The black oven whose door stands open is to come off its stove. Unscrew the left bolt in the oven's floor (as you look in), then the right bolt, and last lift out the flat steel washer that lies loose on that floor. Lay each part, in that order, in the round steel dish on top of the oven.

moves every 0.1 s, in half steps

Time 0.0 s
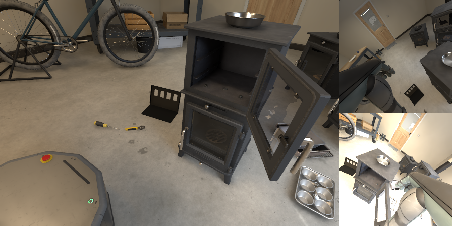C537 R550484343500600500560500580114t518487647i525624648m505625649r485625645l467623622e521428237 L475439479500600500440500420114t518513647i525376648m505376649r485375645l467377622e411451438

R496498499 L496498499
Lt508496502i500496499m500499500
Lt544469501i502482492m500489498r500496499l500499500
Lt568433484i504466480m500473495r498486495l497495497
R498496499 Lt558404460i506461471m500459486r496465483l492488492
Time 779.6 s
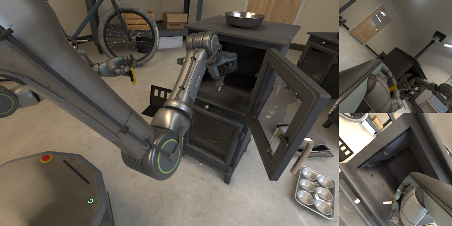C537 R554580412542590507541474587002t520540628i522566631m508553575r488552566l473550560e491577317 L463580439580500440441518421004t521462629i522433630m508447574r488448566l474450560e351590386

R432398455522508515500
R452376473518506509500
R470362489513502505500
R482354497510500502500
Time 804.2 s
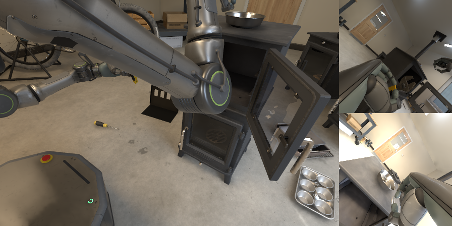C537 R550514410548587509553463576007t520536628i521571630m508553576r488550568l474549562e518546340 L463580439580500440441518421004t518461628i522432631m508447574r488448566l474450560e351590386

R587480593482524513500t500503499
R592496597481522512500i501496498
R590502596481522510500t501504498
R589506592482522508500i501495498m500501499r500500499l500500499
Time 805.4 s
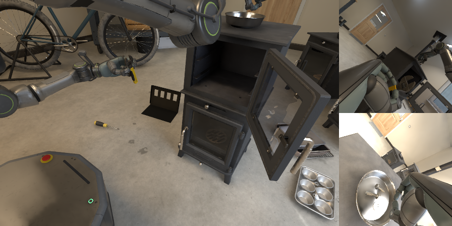C537 R579522438531592476577490563000t521544628i523563630m507552587r488548578l474546570e514521370 L463580440580500440441517421004t518461628i522432631m508447574r488448566l474450560e351590386

Rt500505500
R498498499500500500500t500505500
Rt500504500i500499499
Rt500501499i500497498m500500499r500500499l500500499
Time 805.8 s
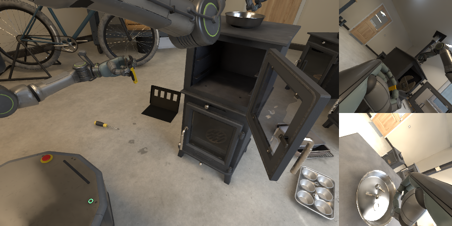C537 R579522438531592476577490563000t521548628i523563631m507552588r488548579l475546571e514521370 L463580440580500440441518421004t518461628i522432631m508447574r488448566l474450560e351590386

Rt500501499m500500497r500500497l500501497
R496496499500506500500t500500499i500498499l501500498
R494496500502516501500t500494500i499506499m500501500r500500499l501500500
R490496503503526503500t500488501i498514500m500500502r500500502l500500502 Lt506476486
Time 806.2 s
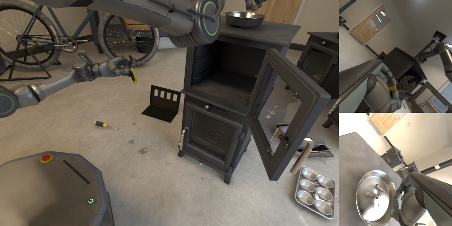C537 R579522438529592476580490559000t520545628i522565629m507552586r488548576l475547569e514521371 L463580440580500440441518421004t518461628i522432631m508447574r488448566l474450560e351590386

R489496502503536503500t500486502i498515500m500500503l500500502
R489494502505540504500t500491501r500500502
R489494502503542503500t500496499
R489494502505542504500
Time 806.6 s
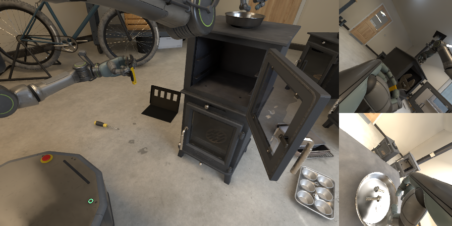C537 R577522438521594472591491540014t520533628i520578630m507552588r488548579l474547571e511517375 L463580440580500440441518421004t520461629i522432631m508447574r488448566l474450560e351590386

R489494502503542503500
R487496499503542503500
R487496501502542505500
R487496501504542506500
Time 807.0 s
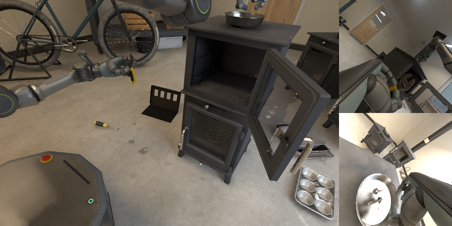C537 R575522439512595470598493518014t520533628i520578630m507552588r488548579l474547571e509511380 L463580440580500440441518421004t520461629i522432631m508447574r488448566l474450560e351590386

R489494500504542506500
R489494500505542504500
R490494498503542503500
R488500498503538503500
